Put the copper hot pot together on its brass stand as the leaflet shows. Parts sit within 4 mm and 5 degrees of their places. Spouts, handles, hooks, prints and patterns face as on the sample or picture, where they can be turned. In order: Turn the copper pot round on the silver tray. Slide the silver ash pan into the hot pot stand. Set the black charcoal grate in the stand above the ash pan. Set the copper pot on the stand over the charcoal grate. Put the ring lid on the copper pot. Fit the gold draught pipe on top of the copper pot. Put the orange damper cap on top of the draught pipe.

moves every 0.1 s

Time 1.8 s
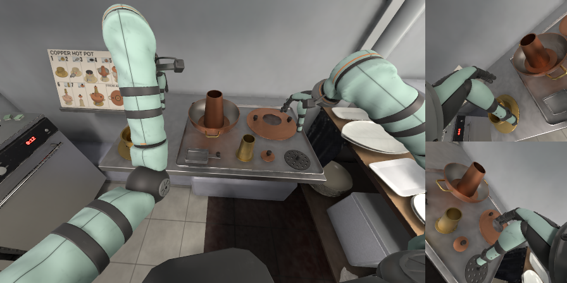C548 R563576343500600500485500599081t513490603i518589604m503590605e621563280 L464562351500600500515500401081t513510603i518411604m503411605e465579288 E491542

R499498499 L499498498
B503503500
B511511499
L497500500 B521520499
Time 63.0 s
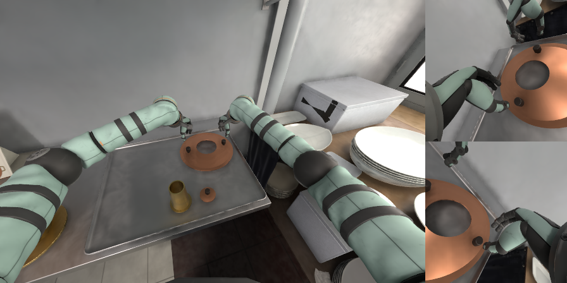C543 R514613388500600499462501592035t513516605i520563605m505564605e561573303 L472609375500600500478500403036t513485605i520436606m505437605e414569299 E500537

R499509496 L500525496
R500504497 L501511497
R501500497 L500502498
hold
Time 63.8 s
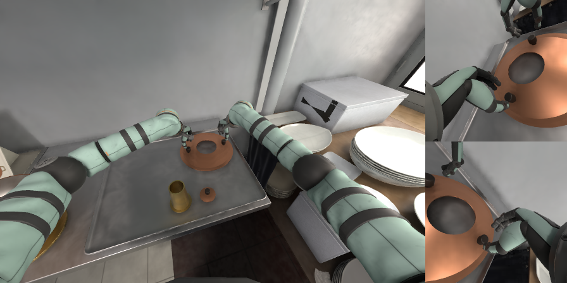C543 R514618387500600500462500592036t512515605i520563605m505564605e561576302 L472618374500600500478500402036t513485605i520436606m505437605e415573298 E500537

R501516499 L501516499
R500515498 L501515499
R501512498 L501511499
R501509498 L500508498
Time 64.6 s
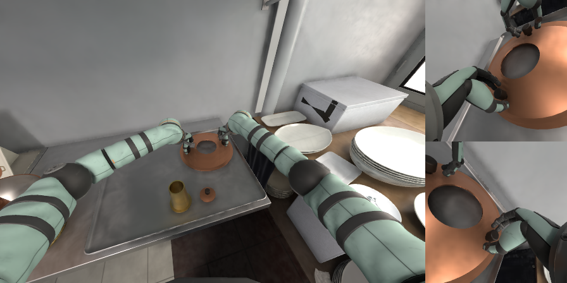C543 R514626387500600500462500592036t512515605i520564605m505564605e560579301 L472626374500600500478500402036t513485605i520436606m505437605e416577297 E500537

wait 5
Rt500506500i500495500m500495500 Lt500494500i500506500m500506500
hold
Ri500495500m500495500 Lt500494500i500506500
Rt500505500i500494500m500495500 Lt500495500i500506500m500506500
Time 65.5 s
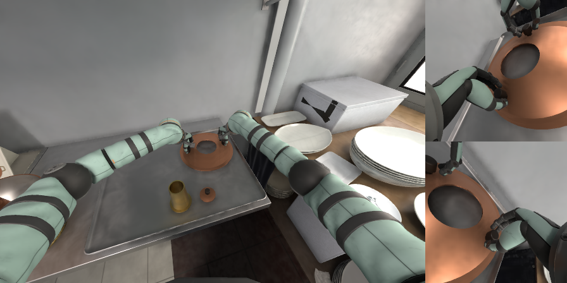C543 R514626387500600500462500592025t513521605i520559605m505559605e560579301 L472626374500600500478500402025t513479605i520442606m505442605e416577297 E500537

Rt500505500i500495500m500495500 Lt500495500i500506500m500506500
Rt500505500i500494500m500495500 Lt500495500i500506500m500506500
Rt500502500i500494500m500495500 Lt500500499i500506500m500506500
Rt500499500i500494500m500495500 Lt500501500i500506500m500501500
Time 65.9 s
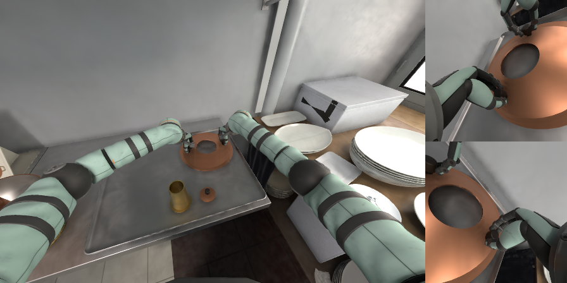C543 R514626387500600500462500592017t513523605i520553606m505554606e560579301 L472626374500600500478500402017t513478605i521448606m506448606e416577297 E500537

Rt500504499i500498499m500499499 Lt500495499i499502499m500502499
Rt501509498i499498499m500498499 Lt501489498i499502499m500503498
Rt501514496i499497498m500498498
Rm500496498 Li499504498m500504498
Rt501512497i499494498m500495498 Lt500491498
Lm499505498
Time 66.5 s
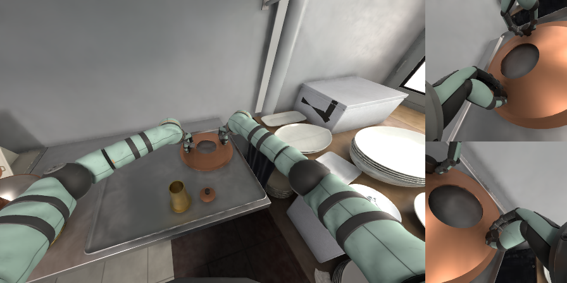C543 R514626387500600500462500592015t513525604i520553605m505553605e560579301 L472626374500600500478500402015t513476605i520448605m506448605e416577297 E500537

Li499504499
hold
hold
R500489498 L500490499t501490497
R499480496 L499480498501501500500
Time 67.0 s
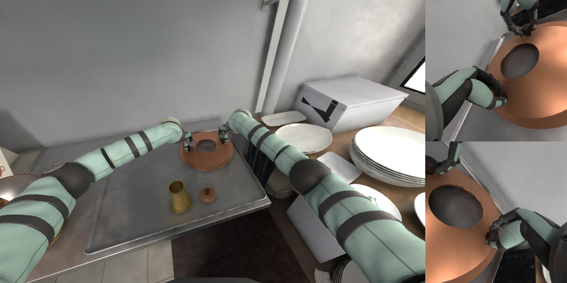C543 R514624387500600500462500592015t512525605i520553605m505554605e560578301 L472624374500600500478500402015t513476605i520448605m505448605e416577297 E500537

R493472492500502500500 L492472495501502500500t501489497i499505498m500506498
R487468487500504500500 L485468492500503500500i499506498
R479462481500505500500 L477462489500505500500t501488497
R473460478500505500500 L471459487500506500500
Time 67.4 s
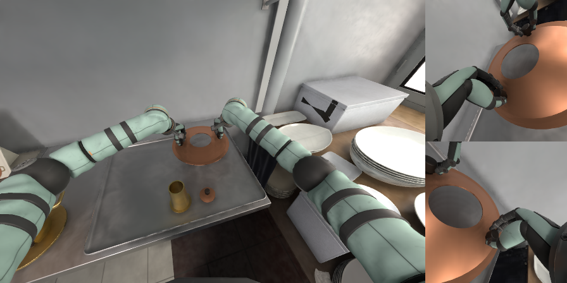C543 R507610381500600501467500594015t512525605i520553605m505553605e562576302 L464610371500600501472501404015t513475605i520448605m505448606e407571295 E500537

R470460476500505500500 L468460485500506500500e470477488
R469460475500506500500e486484505 L468461484499505500500
R470460475500506500500 L469460484499505500500
R472460474499505500500 L470459483500506500500
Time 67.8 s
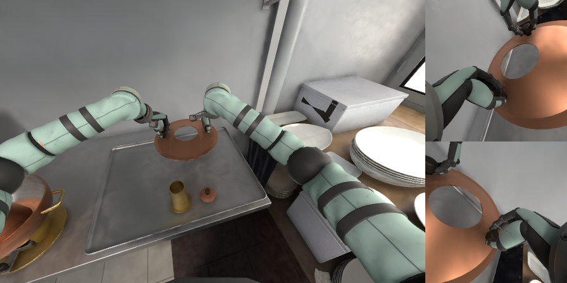C543 R493593371500600501475499597015t512525605i520553605m505554605e557570304 L450593364500600501465501406015t512475605i520449605m505448606e394561288 E500537

R473461473499505500500 L471460481500506500500
R473461473500506500500 L472460481499506500500
R474460472500506500500 L473460480499506500500
R475460471500505500500 L474460480500505500500
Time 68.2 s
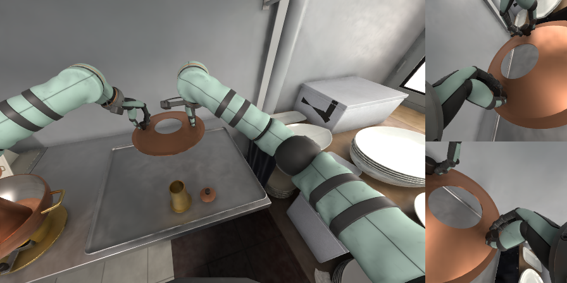C543 R481576360501600500484500599015t512525605i520553605m505553605e548563304 L438577356500600501456501410015t512475605i520449605m505448606e385552280 E500537

R476461470500505500500e480471499 L475460480500505500500
R478463472500505501500e482466499 L477462480499505500500
R483470477500504501500e484471498 L482469483499505500500
R488478484500503500500e486482496 L488477489500503500500
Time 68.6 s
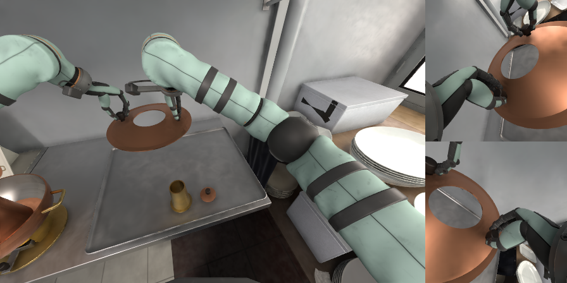C543 R472563349500600501491499600015t512525605i520553605m505553605e541550304 L428563349500600500450500413015t512475605i520449605m505448606e379544272 E500537

R495488492 L494487494
R500495497
hold
hold
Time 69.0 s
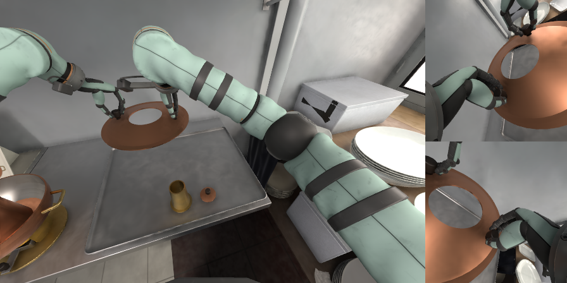C543 R471561348500600501491499600015t512525605i520553605m505553605e538548303 L427562349500600500450500413015t512475605i520449605m505448606e379543270 E500537

hold
hold
hold
R502498497 L502497498
L502497498
